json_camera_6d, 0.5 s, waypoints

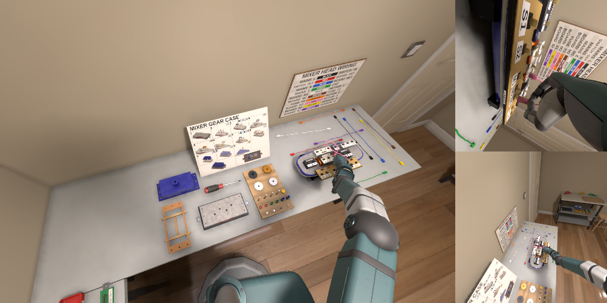R 613 56 918, 87 0 49, -30 -78 54, 0, tips 17 43 106, 19 52 108, 7 46 62. Base. Head 82 58. Camera 931, 0 -53 -85
{"arm": {"position": [0.613, 0.056, 0.918], "rotation": [-0.388, 0.621, 0.681, -0.304, -0.784, 0.541], "gripper": 0.000, "thumb": [0.017, 0.043, 0.106], "index": [0.019, 0.052, 0.108], "middle": [0.007, 0.046, 0.062]}, "base": [0.000, 0.000, 0.000], "head": [1.432, 1.014]}

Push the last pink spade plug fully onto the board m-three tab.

{"arm": {"position": [0.613, 0.056, 0.917], "rotation": [-0.396, 0.642, 0.657, -0.310, -0.767, 0.562], "gripper": 0.000, "thumb": [0.023, 0.068, 0.084], "index": [0.026, 0.028, 0.087], "middle": [0.007, 0.045, 0.061]}, "base": [0.000, 0.000, 0.001], "head": [1.431, 1.014]}
